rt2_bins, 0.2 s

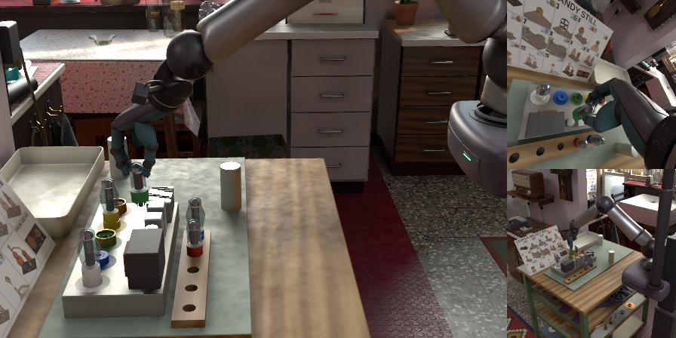R 712 31 237, -1 0 -100, 88 -47 0, 20, tips 15 29 124, 24 64 126, 6 64 125, -10 43 56, -22 42 51. Base. Camera 510 1150 703, 0 -92 -39, -100 0 -1

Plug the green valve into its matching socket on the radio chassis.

0 138 122 127 128 128 156 244 128 132 126 127 126 127 128 126 127 128 128 128 128 128 128 128 128 128
